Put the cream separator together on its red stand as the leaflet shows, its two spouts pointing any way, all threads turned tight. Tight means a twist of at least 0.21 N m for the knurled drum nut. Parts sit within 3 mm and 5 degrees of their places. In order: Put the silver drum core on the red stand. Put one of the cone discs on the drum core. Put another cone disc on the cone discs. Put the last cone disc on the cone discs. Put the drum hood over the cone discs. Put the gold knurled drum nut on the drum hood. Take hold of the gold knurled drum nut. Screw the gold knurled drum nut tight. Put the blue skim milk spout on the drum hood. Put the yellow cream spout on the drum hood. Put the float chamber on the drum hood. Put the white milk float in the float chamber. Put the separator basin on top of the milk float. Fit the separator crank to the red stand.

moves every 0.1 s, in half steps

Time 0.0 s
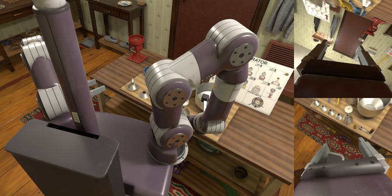C542 R552665396495573569600499509094e551556355 L439676466576507565435518574094e394604434

R504502502 L504500502
R504496502 L503496503
R504482502e489476496 L501482502e489482493
R501470502e492464497 L503468500e489468493
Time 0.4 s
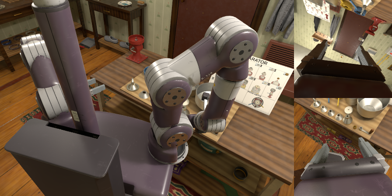C542 R552662397495573569600499509094e550554355 L439673466576507565435518574094e394602434

R501464502e495458497 L504462502e490464495
R504472502e495466497 L504472502e490472495
hold
hold
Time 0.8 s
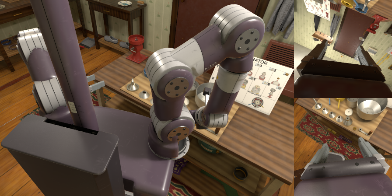C542 R552658396495572569600499509094e551548356 L439668466576507565435518574094e394596434

hold
hold
hold
B500501499
B499504495
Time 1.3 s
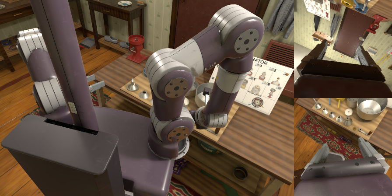C542 R552658396495572569600499509094e551548355 L439668466576507565435518574094e394596434

B498507489
B498512482
B497516477
B496520471
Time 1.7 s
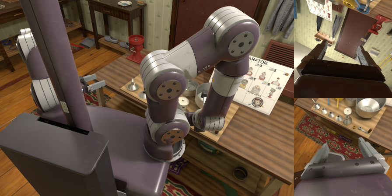C542 R549658393498572569600499504094e546548352 L440668468579507561439518577094e393596438

B496524465
B495528459
B494531454
B494535449
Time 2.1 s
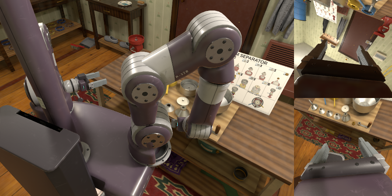C542 R543658385506572569600499492094e535548345 L443668472585507552448518583094e393596448

B494538445
B493542440
B494545435
B493548430
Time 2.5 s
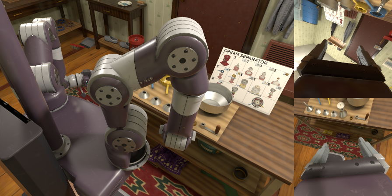C542 R533658375517573567597500475094e516548337 L450669478593508536463518591094e394596463

B493550427
B492552425
B492554421
B491556418
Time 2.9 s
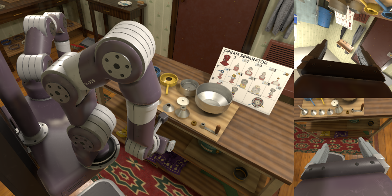C542 R515658365532572561589499455094e491547331 L456668484599507515484518597094e399596481

B492558415
B493559414
B493560413
B492561412
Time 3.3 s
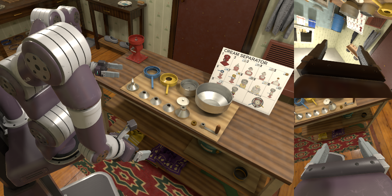C542 R496658358544572553577499436094e462547333 L465668487600507493506518598094e411597500

B492561412
B491561412
B491561411
B491560412
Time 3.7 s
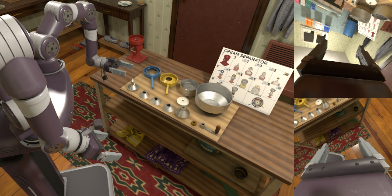C542 R470658357558572538555500417094e433547341 L478668489593507464534518592094e427597516

B492559415
B492558416
R505502503 B492557417
B492556419
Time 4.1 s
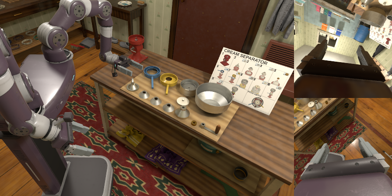C542 R449658362565572522533499406094e409547356 L489668489581507442556518581094e446597526

B492553423
B492551425
B494550428
B494546434
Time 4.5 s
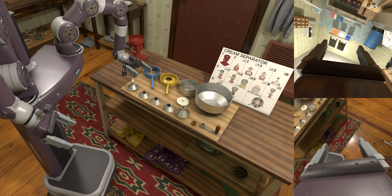C542 R432658370568572508511500401094e390547375 L499668484567508426572518567094e464597533

B493543438
B493540441
B494536447
B494533452
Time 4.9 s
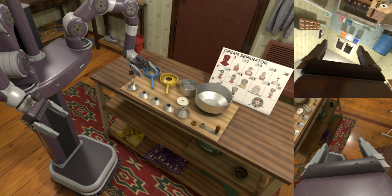C542 R419658381569572495494499400094e379547391 L505668481553507416583518553094e479597534

B495530456
B495526462
B496521468
B497518474
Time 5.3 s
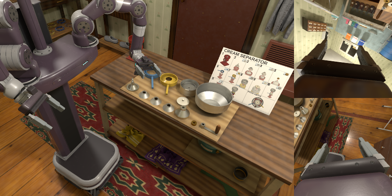C542 R413658388568573487482499402094e374547403 L509668478543507410588518544094e489597533

B497514480
B498510486
B499506491
hold
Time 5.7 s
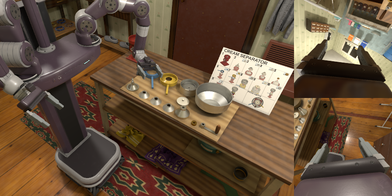C542 R410658391567572484478499402094e372547408 L511668477539507408590518539094e494597533

hold
hold
hold
L505506506503498500500
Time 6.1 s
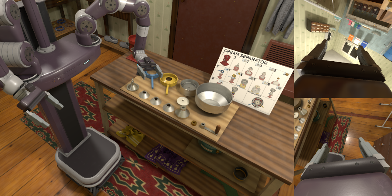C542 R410658390567573484478499402094e372547408 L511668476539507408590518539094e494597533

L510514512507492502500
L518524518514484504500
L525534526519478507500
L530542535526474509500
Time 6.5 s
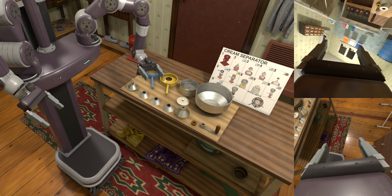C542 R410658391567573484478499402094e372547408 L514671479545514412586517547094e493596533

L532552549533468514500
L529562568538462520500
L521570587542456525500e486470486
L510576607547450531500e483470486
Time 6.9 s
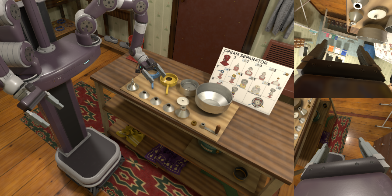C542 R410658391567573484478499402094e372547408 L520685493563544436567511573094e491592534

L496580627549446539500e483468486
L477580643546442548500e483468486
L457576653541434554500e483472486
L434566654535428562500e481472487
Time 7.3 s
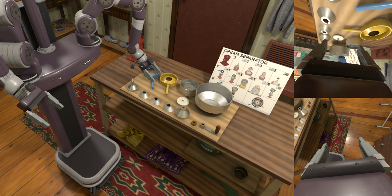C542 R410658391567573484478499402094e372547409 L515701521560578482530499595094e487588535

L412554638525422566500
L392540608509414566500
R503502503 L377528568494406563500
L369516525478402558500
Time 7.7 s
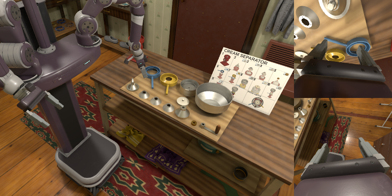C542 R410658391567573484478499402094e372547409 L493709543518598511473494596094e485585539

L371506484466398550500
L383498452457396542500
L401490430452392533500e414494510
Re493504480 L423480410447386524500e451494542
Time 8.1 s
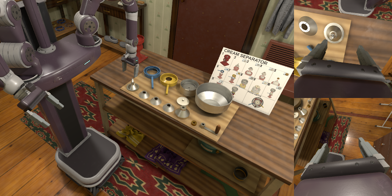C542 R410658391567573484478499402094e372547408 L468708535489598484416499553094e473584543

L461474417449388514500e459494548
L495474439456394506500e442498537
L516472457462400498500e434498527
L529472478471406493500e437496522
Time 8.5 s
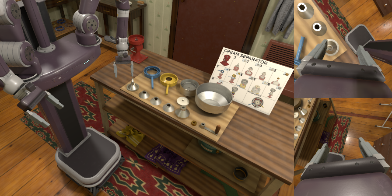C542 R410658391567573484478499402094e372547409 L465702520510587452402500479094e464584553

L533476498477412491500e441498517
L534482515484422490500e445500513
L533488530489430491500e451500507
L526492536494442492500e459500504
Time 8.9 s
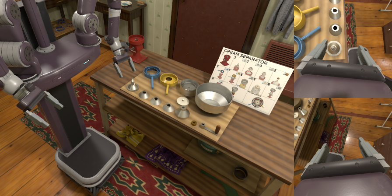C542 R410658391567572484478499402094e372547409 L472697521543579457430499428094e454584557

L517494535496454493500e464498501
L511496528498464494500
L507498520499476498500
L503502510500490500500
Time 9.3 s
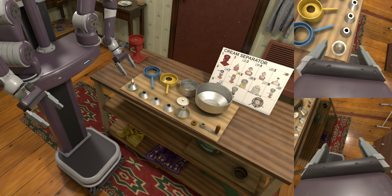C542 R410658391567572484478499402094e372547409 L474696527556577469452500412094e449584558

L502504506
hold
hold
hold
hold
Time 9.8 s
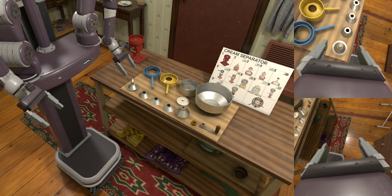C542 R410658391567572484478499402094e372547409 L474696527557577470453500412094e449584558

hold
L503504503
L504506505
hold
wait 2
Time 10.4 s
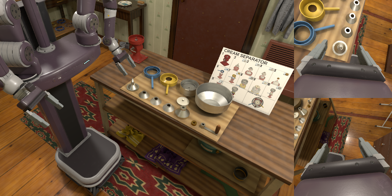C542 R410658391567572484478499402094e372547409 L475696528556577470453500412094e449585558

L501516502499498498500
L501528502499498498460
L503536503500498500460
L503534503500500500460
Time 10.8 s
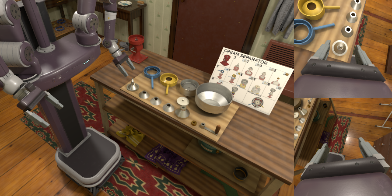C542 R410658391567572484478499402094e372547409 L475700528557576470454500411061e449590559

L501524502500500500483
L501512502
L501506502
hold
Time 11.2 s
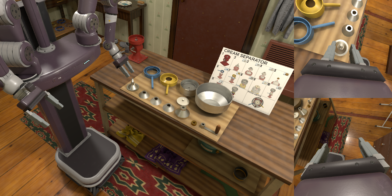C542 R410658391567572484478499402094e372547409 L475703528558576470454500411044e449593559

hold
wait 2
L513520500
L525538495
L528546492
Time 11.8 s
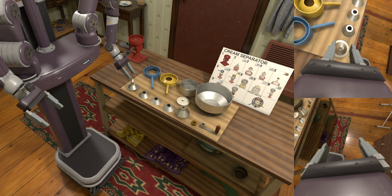C542 R410658391567572484478499402094e372547409 L477707527557576470454500411044e453596558

L525544495
L517538496
L512530495
L507518499
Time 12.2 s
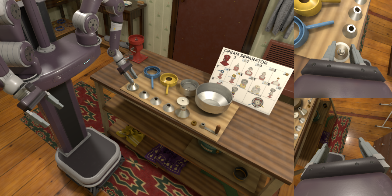C542 R410658391567573484478499402094e372547409 L481714525557576470454500411044e457604556

hold
hold
L500504503498500501460
L501504502498500501460
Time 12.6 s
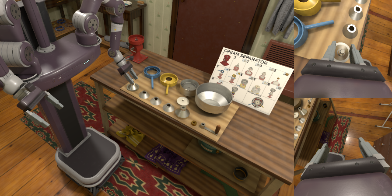C542 R410658391567572484478499402094e372547409 L481715525557576470454500411044e458604556

L501502502500500500460
L501502502500500500485
hold
hold
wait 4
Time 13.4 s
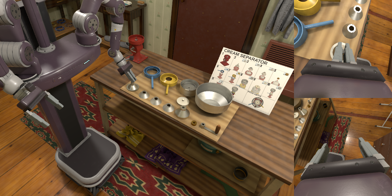C542 R410658391567572484478499402094e372547409 L481715525557577470454499411011e458604556

L501482504
L502460509502500499500
L503444521502494499500
L500438534500486500500
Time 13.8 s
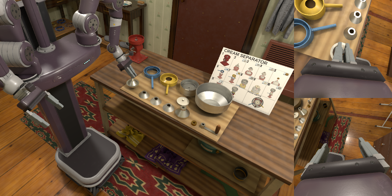C542 R410658391567573484478499402094e372547409 L481706528558577473457501410011e456596555

L501446547500476500500
L501460554499468498500
L502468561499462498500
L501470562500462500500
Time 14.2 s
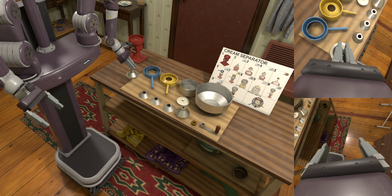C542 R410658391567572484478499402094e372547409 L481696539563577487480500402011e451586556

L502470564500462500500
L500470565500464500500
L500470568500464500500
L499468569500462500500
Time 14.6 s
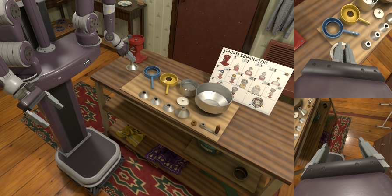C542 R410658391567572484478499402094e372547409 L480690553564577504506500400011e447578556

L500466574500462500500
L498464575502462499500
L497464576502464499500
L498462581500462500500
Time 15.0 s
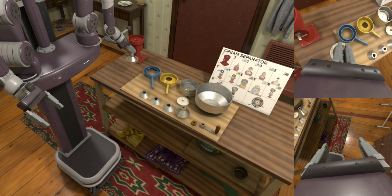C542 R410658391567572484478499402094e372547409 L479683566561577519529501404011e444571554

L498460584500462500500
L497458586500462500500
L497456589500462500500
L497456592500464500500
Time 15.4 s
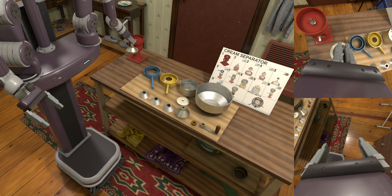C542 R410658391567572484478499402094e372547409 L478673586552577536557500418011e442563552

L495458596502462499500
L495466599502462499500
L496478603500464500500
L495490605500464500500
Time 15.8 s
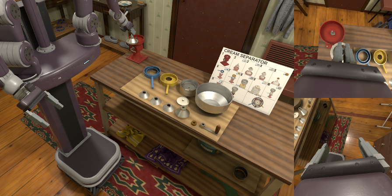C542 R410658391567572484478499402094e372547409 L476666606541577549576500435011e442560553

L496496590502470499500
L497500568502476499500
L500502540501486502500
L500502518
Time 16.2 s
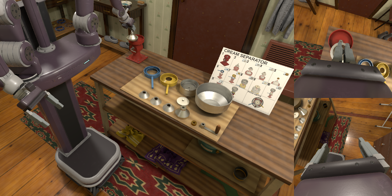C542 R410658391567572484478499402094e372547409 L475666618534577555585500447011e444563557

hold
L503502503
hold
hold
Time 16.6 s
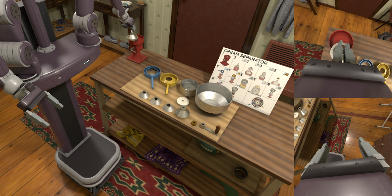C542 R410658391567572484478499402094e372547409 L475666619534577555585501447011e444563557

hold
hold
L510506518
L521508534
L529508546
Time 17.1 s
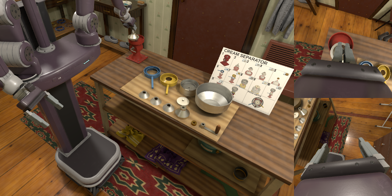C542 R410658391567572484478499402094e372547409 L477667623533577555585501447011e445565559

L529508549
L524510540500500497500
L517512530
L510508518
